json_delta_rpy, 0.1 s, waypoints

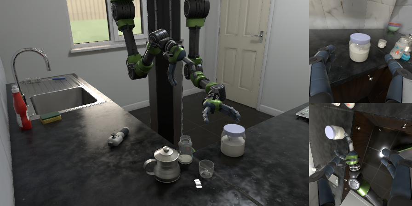R 497 194 236, 30 32 -90, -36 -83 -42, 100, tips 0 -59 145, 12 58 147, -12 58 146. L 597 366 91, 93 34 -17, 34 -94 0, 120, tips 0 69 145, 12 -68 147, -12 -68 147. Camera 1502 291 516, -91 -22 -36, -22 98 -4

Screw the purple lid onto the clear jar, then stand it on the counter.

{"done": true}
